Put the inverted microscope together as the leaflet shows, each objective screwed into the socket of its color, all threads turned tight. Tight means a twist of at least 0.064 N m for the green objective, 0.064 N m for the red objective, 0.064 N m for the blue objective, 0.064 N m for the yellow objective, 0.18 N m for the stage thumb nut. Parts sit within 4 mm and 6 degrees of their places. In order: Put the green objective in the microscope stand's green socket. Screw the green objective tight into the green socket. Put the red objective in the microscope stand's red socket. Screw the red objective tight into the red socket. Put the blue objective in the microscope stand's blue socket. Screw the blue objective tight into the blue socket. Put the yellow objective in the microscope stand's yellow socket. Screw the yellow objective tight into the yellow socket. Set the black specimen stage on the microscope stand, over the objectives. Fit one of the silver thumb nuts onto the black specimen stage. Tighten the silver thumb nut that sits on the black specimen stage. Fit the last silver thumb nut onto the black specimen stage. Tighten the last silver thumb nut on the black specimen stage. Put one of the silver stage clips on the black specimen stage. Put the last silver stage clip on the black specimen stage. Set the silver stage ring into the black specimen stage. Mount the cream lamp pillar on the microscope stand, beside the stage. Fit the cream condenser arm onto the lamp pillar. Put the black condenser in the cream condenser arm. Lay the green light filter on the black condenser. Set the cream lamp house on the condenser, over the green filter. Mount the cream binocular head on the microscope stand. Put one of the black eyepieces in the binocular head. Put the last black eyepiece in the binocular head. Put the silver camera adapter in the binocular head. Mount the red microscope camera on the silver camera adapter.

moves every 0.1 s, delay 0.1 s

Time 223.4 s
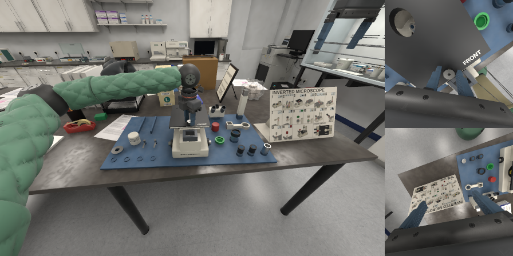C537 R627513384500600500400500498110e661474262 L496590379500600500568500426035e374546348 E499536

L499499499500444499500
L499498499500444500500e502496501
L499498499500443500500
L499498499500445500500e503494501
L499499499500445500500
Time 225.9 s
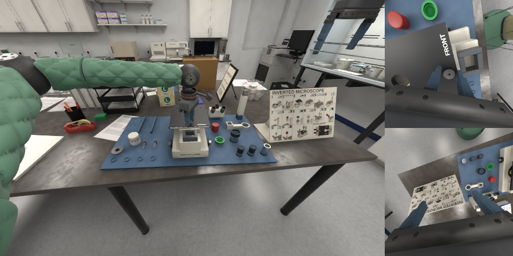C537 R627513384500600500400500498110e661474262 L496590379500600499465499406035e375524345 E499536

hold
L498499499500500499465
hold
hold
hold
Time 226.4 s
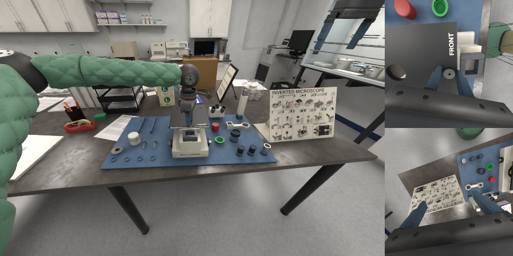C537 R627513384500600500400500498110e661474262 L496590379500600500476500403024e374523344 E499536

hold
hold
L500498499500504500500
L500498499500523500500
L500498499500544500500
L500498499500555500500e503513505
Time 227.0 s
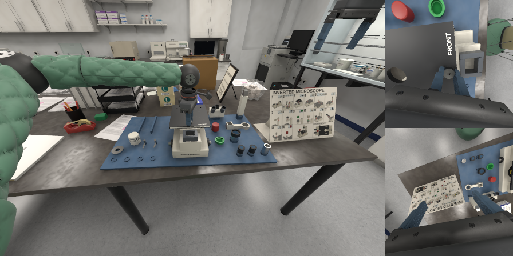C537 R627513384500600500400500498110e661474262 L496590379500600500463500407023e374524345 E499536

L500498499500556500500
L500498499500556500500
L500498499500557500500e503513505
L499498499500557500500
L499498499500556500500e503511504
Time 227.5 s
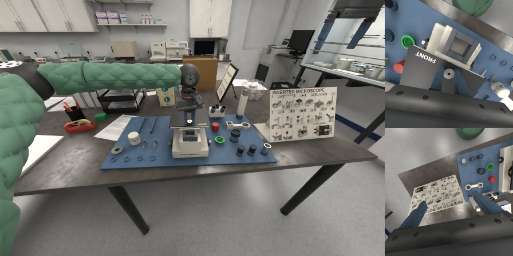C537 R627513384500600500400500498110e661474262 L496590379500600500401500484023e374530346 E499536

L499498499500557500500
L499498499500556500500
L499498499500556500500e504510504
L499498499500557500500
L499498499500557500500
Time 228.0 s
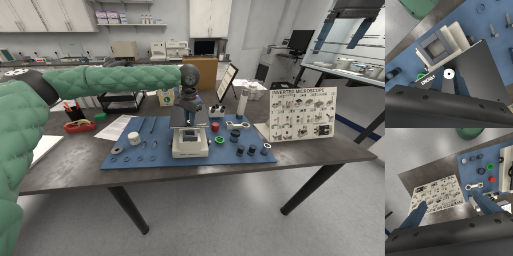C537 R627513384500600500400500498110e661474262 L496590379500600500436500577023e374535347 E499536

L499498499500557500500e504511504
L499498499500557500500
L499498499500557500500e503508503
L499498499500555500500
L499498499500556500500
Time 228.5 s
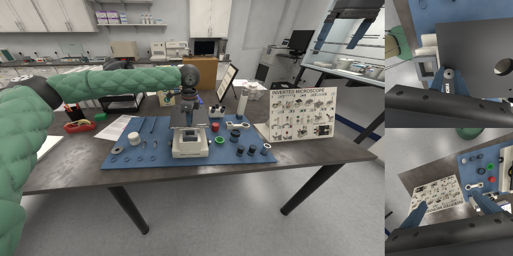C537 R627513384500600500400500498110e661474262 L496590379500600500545500589023e374540348 E499536

L499498500500557500500e503509503
L499498500500556500500
L499498500500556500500
L499498500500555500500e504508503
L499498500500556500500
